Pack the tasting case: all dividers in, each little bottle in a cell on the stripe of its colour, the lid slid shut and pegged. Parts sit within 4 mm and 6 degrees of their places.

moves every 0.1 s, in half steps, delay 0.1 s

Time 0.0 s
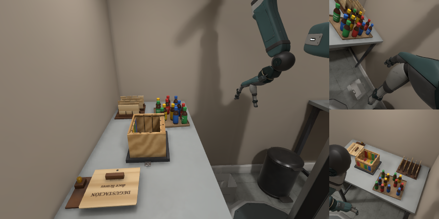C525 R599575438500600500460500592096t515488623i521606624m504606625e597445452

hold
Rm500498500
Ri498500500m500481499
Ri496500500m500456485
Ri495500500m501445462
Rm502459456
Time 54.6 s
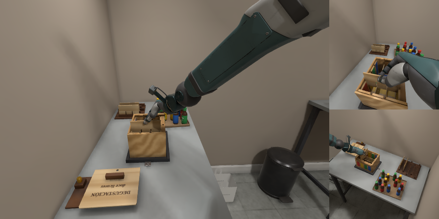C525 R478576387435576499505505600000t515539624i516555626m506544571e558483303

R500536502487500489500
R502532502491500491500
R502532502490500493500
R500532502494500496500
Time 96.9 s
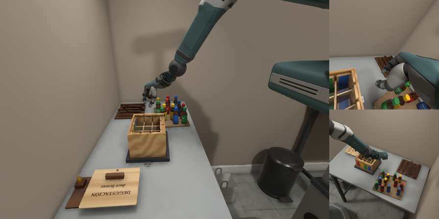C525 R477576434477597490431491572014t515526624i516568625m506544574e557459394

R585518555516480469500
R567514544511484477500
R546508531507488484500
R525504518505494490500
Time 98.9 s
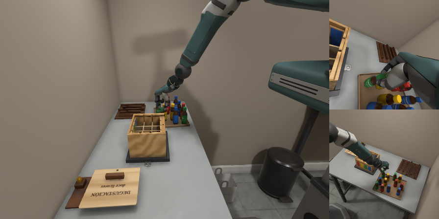C525 R492587444500600500418500558008t515531624i516563626m506544574e560463401

Rt500502499i500497499
Rt501504498i501497498m500500498
Rm500500497
hold
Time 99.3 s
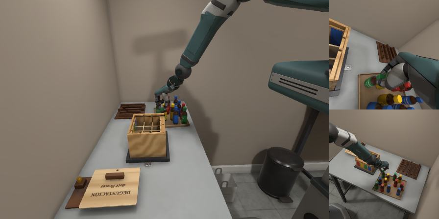C525 R492587444500600500418500558007t515531624i516561626m506544574e560463401

Rm500500497
hold
Rt500503500m500500497
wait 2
R500482500
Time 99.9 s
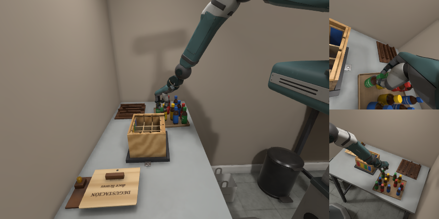C525 R492587444500600500418500558007t515531624i516561625m506544569e560463401

R500468500
R498472496
R497484492500498500500
R491468483500496500500
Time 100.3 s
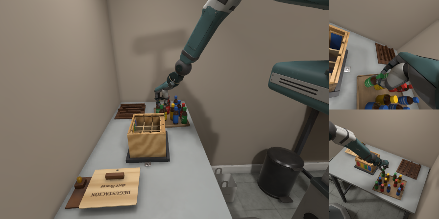C525 R491583444500600500418500557007t515531624i516561625m506544568e560460400

R486440475500494500500
R480410463500492500500
R475396452500490500500
R466396440500488500500
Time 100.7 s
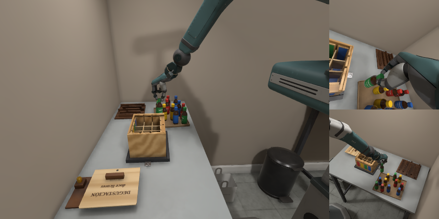C525 R488569438500600500416500553007t515531624i516561625m506544568e562451396

R458406427500486500500
R451438413498484500500
R446470404498482498500
R444494404500480498500
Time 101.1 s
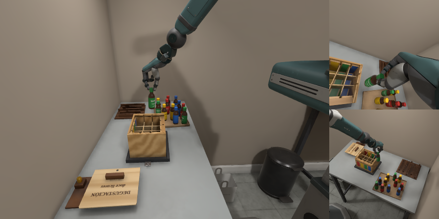C525 R479553422500600500410500544007t515531624i516561625m506544568e565440386

R448504409500482500500
R459508421500486502500
R468508440500488502500
R478504461500492500500
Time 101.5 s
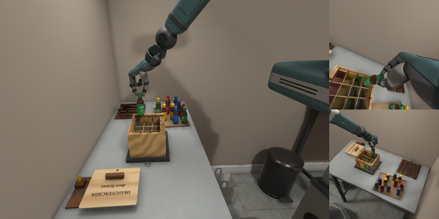C525 R470553406500600500406500534007t515531624i516561625m506544568e560441378

R487500477
hold
hold
R500500498500500500500
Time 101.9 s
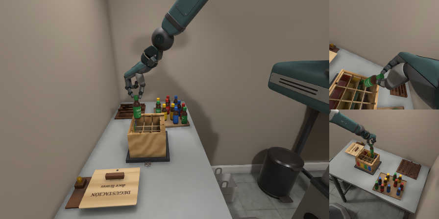C525 R467554401500600500405500530007t515531624i516561625m506544568e559443376

hold
hold
hold
hold
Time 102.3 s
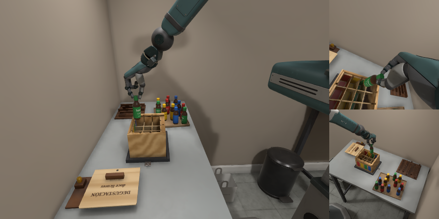C525 R467554400500600500405500530007t515531624i516561625m506544568e558443376

R502514500
R504532500
R502546500
R500552502t501504499i500498500
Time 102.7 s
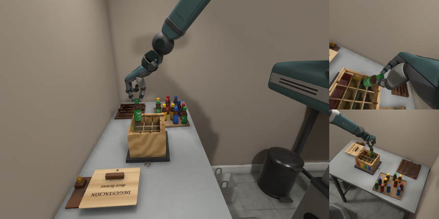C525 R467557400500600500405500530007t515531624i516561625m506544568e557445376

R500554500
R500550500500502502500
R500536502492512505500t500504499i500496499
R502524504483526509500
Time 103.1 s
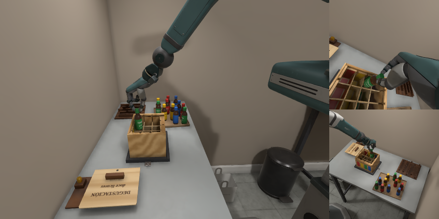C525 R467568401500600500405500530007t516532624i516562626m506544568e553452377

R504522504473540512500
R506526506469548518500
R508528506466550524500
R510532505468548526500
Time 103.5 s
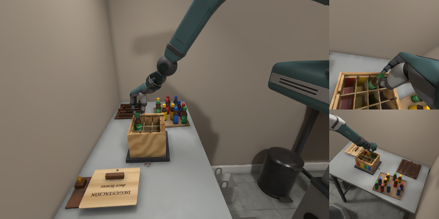C525 R467574401489598484416499554006t515532624i516562626m506544568e552455379

R510538505470544528500
R510542503474536526500
R506538502485520517500
R504532502t500503499i500497499
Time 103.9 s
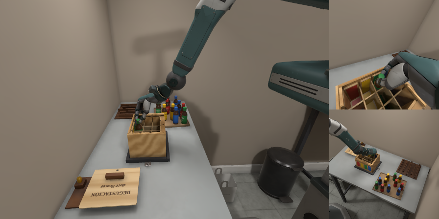C525 R468581401463588471437500578006t515532624i516562626m506544568e550461381

R502520500t500501500i500499500
R502510500500500500500t500499500i500501500
R500504500t500497500i500503500
Rt500497500i500503500
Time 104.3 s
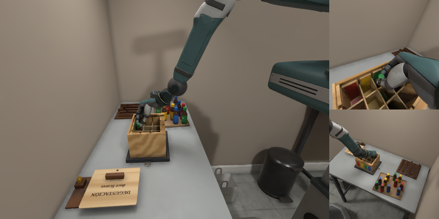C525 R468586401460587470440500580008t515531624i515563626m506544568e549465382

hold
Rm500500502
Rm500499504
R502496500
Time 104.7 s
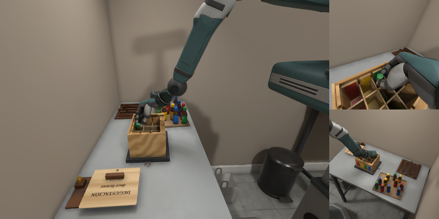C525 R468586401460587470440500580011t515528624i516565626m506544569e549465382

R502476500m500499503
R504456504t500498500i499502499m500500502
R521458521506498494500m500500502
R543472543513494491500i500502500
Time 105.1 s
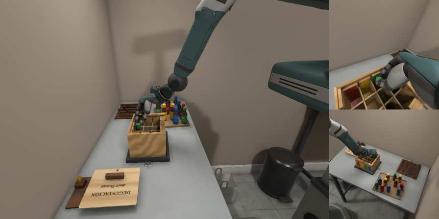C525 R469580402460587470440500580012t515527624i515566625m506543573e550461382

R564480564517492485500
R575480579521490481500
R581482585521490479500
R585490587521490479500
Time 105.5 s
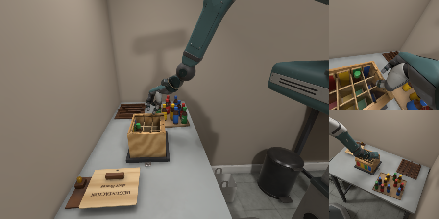C525 R483576416472594481435496576014t515526624i515568626m506543574e556453387

R585500587519490477500
R583506587517490477500
R583512587517490477500
R579516583515490479500
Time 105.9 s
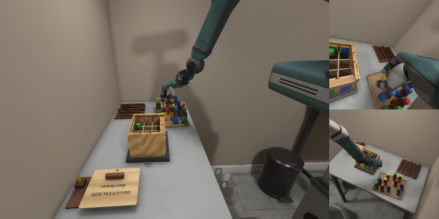C525 R498576432486599491429497571014t515526624i515568626m506543574e564449396

R562516564511492483500
R541512545507494488500
R524508526
R511504513502500498500
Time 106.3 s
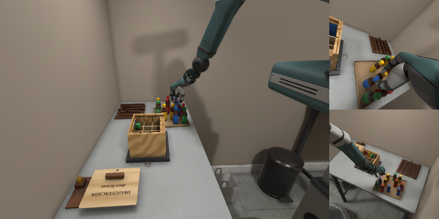C525 R512580447499600500425500566014t515526624i516568626m506543574e569450403

hold
R502500502
hold
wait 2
R492516498500498498500
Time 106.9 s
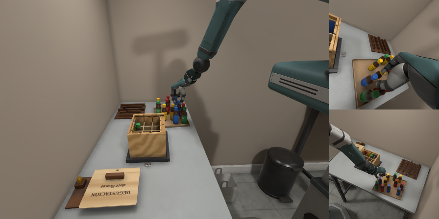C525 R513580448500600500425500566014t515526624i516568626m506543574e569450404

R484530495500496498500
R486532497500498500500
R496524500t501505500i500494500
R500514500
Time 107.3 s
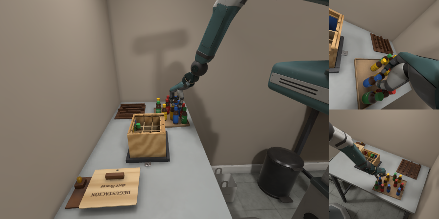C525 R511585447500600500424500565014t515526624i516568626m506543574e567454405

R502510500t500505500i500494500
R500506500t500504500i500494500
Rt500500499i500497499
Rt500503499i500495498m500501499
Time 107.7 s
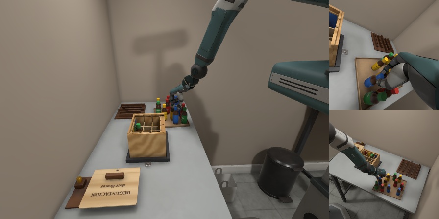C525 R511587447500600500424500565007t515531624i515562626m506543574e566456405

Rm500500497
R500496500t501506499i501496499
R500482500m500500497
R500468498
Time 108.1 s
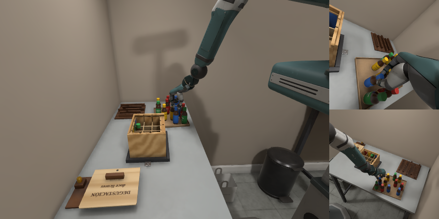C525 R511587447500600500424500565007t515530624i516561625m506543572e566456405

R496474496500498500500t500504499m500500497
R489484491
R477474481500494500500
R464450470500490500500
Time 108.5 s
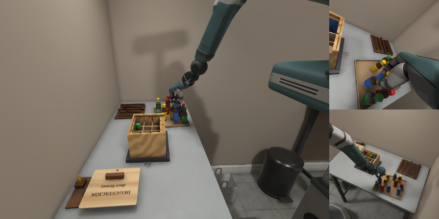C525 R510582446500600500423500564006t515531624i516561626m506544569e567453404

R452424459500488500500
R443410448500486500500
R431408442500484500500
R424414435498482500500
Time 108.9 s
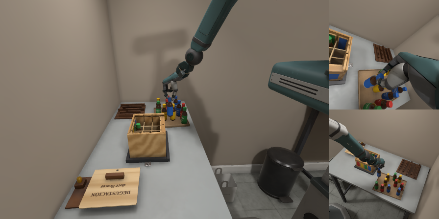C525 R500568439500600500418500557006t515531624i516561625m506543568e568444396

R416432429498482500500
R412452424500480500500
R414478425500480500500
R418494429500484500500
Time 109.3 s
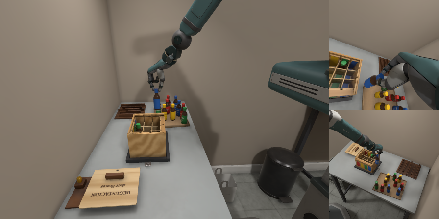C525 R486555426500600500412500548006t515531624i516561625m506543568e566439386

R432504440500488502500
R447504453500490502500
R466500468500494500500
R481498481500496500500
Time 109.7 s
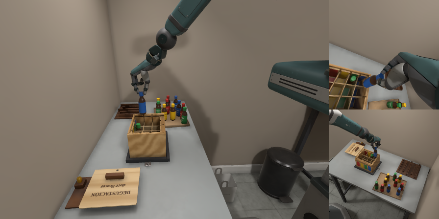C525 R469554412500600500407500536006t515531624i516561625m506543568e560443381

R493498492
hold
hold
hold
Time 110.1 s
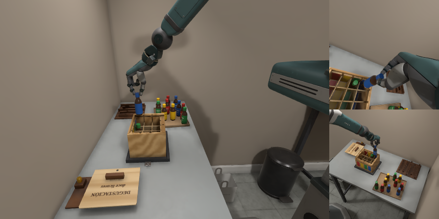C525 R467554410500600500406500535006t515531624i516561625m506543568e558445380

hold
hold
Rt501504499i500496499
hold
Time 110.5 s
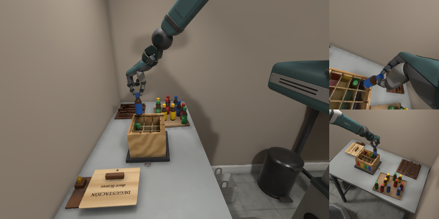C525 R467554410500600500406500535006t515531624i516561625m506543568e558445380

hold
R498516502
R496534504
R498548506
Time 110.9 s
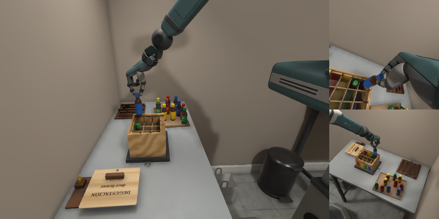C525 R466554410500600500406500535006t515531624i515561626m506543568e558445380

R498552506
R500552504
R502552502
R504558500
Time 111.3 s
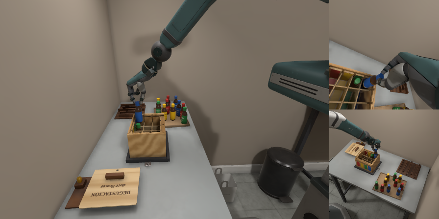C525 R466566411501600500406501535006t515531624i515561626m506543568e554453381

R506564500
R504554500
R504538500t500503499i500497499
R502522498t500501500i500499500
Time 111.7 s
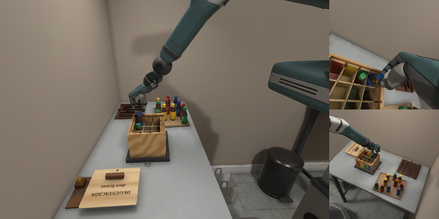C525 R466578411501600500406500535006t516531624i515561626m506543568e551461383

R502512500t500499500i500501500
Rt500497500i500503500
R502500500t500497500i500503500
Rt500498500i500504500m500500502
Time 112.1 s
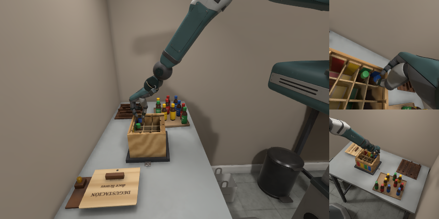C525 R467581411500600500406500535008t515530624i516562626m506543568e550463383

hold
R500500500m500501503
Rm500500502
R500498500i499501500m500500502
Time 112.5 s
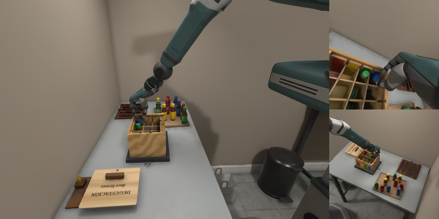C525 R467581411500600500406500535011t515528624i516565625m506544570e550463383

R500486500m500500502
R504474504500502500500t500498500i499503500m500500502
R518478529500506500500i500502500
R536488558500512500500m500500501
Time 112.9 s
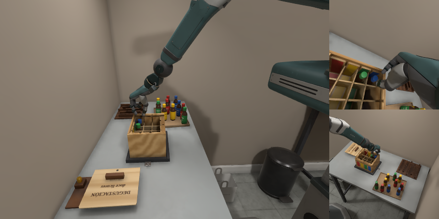C525 R467578411500600500407500536013t515527624i515567625m506543573e551461383

R555494586500518500500m500500501
R566494604500522500500
R571498611500522500500
R573504611500522500500
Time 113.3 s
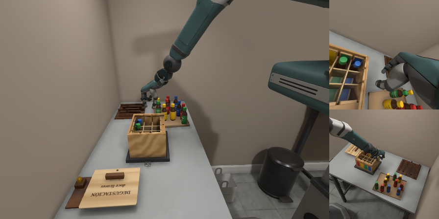C525 R477577427500600500411500546014t515526624i515568625m506543574e556458391

R571512611500522500500
R568514606500522500500
R555512586500516500500
R538508558500510500500
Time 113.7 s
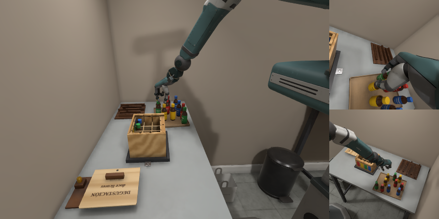C525 R493579452500600500421500561014t515526624i515568625m506543574e562458402

R522506531500506500500
R511502517
hold
hold
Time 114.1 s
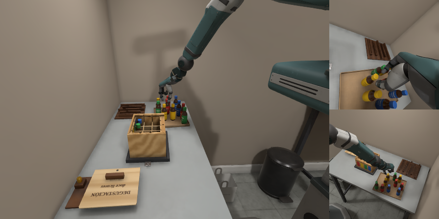C525 R497580458500600500424500565014t515526624i515568625m506543574e565460406

hold
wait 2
R492516498500498500500
R484530495
R486532495500498500500
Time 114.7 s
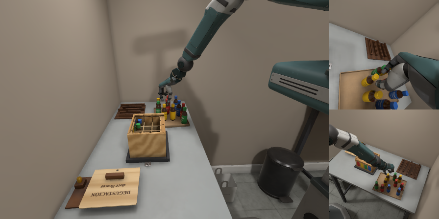C525 R496581458500600500423500564014t515526624i515568625m506543574e564461406

R494524498t500504500i500495500
R500516500
R502510500t500504500i500495500
R500504500t500504500i501494500
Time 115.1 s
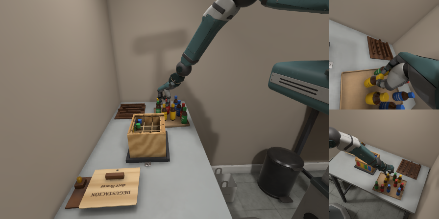C525 R494587457500600500423500563009t515529624i515564626m506543574e562466406

R500502500i501495500
Rt500499500i500498500
Rt500503499i500496498m500500498
R500498500m500500497
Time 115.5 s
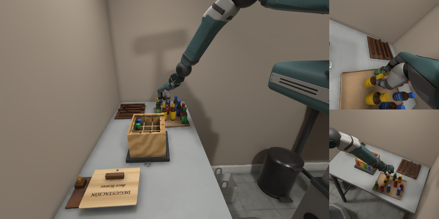C525 R494587457500600500423500563007t515530624i516561626m506543574e562467407

R500482500t501506499i501495499m500500497
R500468498m500500497
R498474494500498500500m500500497
R495486486
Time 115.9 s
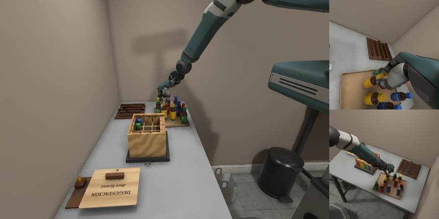C525 R494583457500600500423500563006t516531624i516561626m507544570e563464406

R488474471500494500500
R483452455500492500500
R476430438500488500500
R471416424500486500500
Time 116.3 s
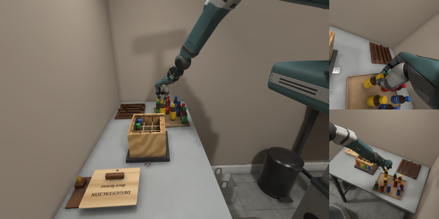C525 R492576450500600500420500560006t516531624i516561626m507544569e563458402

R465410414500484500500
R462412407498484500500
R458422401498482500500
R456438395498480500500
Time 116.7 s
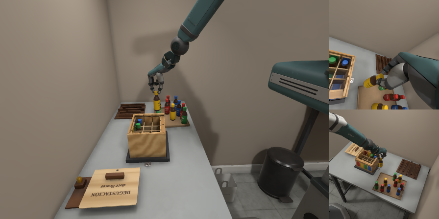C525 R485560435500600500414500551006t516531624i516561626m507544569e565444391

R455462389500478500500
R453486385500478500500
R455504387498480500500
R456510395498482500500
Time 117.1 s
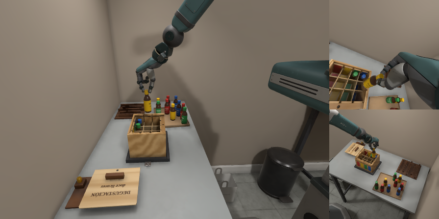C525 R476551412500600501407500537006t516531624i516561626m507544569e564438380

R465512414500484500500
R474508434500488500500
R483504457500492500500
R492500473
